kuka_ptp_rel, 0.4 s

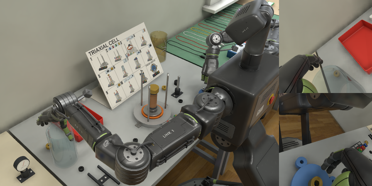R joints 82 77 -92 130 118 -72 -74, 250 -222 77, -2 -2 -100, -51 86 -1, 44, tips 15 17 124, 24 76 125, 6 76 125, -10 40 66, -21 39 60. L joints 96 88 -90 94 87 -60 6, 465 513 162, -1 0 -100, -100 0 1, 96, tips 15 23 117, 21 -116 118, 4 -116 120, -12 -116 116, -28 -111 97. Torso joints 364. Base. Camera -288 909 965, 53 -59 -62, -74 -67 1

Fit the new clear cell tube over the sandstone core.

R: GRIP(44.4)
L: PTP_REL {A1 -1.28, A2 0.10, A3 -0.73, A4 0.19, A5 -0.30, A6 2.00, A7 0.25}
L: SET_thumb({thumb_x 0.1, thumb_y 0.9, thumb_z -0.5})
L: SET_index({index_x -0.1, index_y 4.8, index_z 1.9})
L: SET_middle({middle_x 0.0, middle_y 3.2, middle_z 0.8})
L: SET_ring({ring_x -0.1, ring_y 0.9, ring_z 1.0})
